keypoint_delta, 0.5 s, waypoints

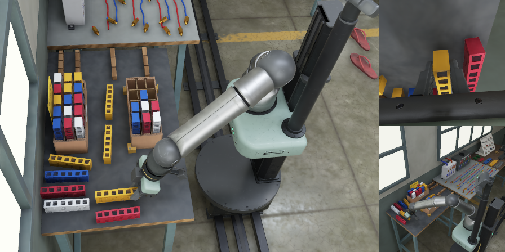R -50 1224 611, -39 92 -8, 14 -3 -99, 22. Base. Camera 2093, 8 81 57, 100 -9 0

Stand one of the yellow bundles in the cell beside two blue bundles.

R460418606586519451557503467 B500500500
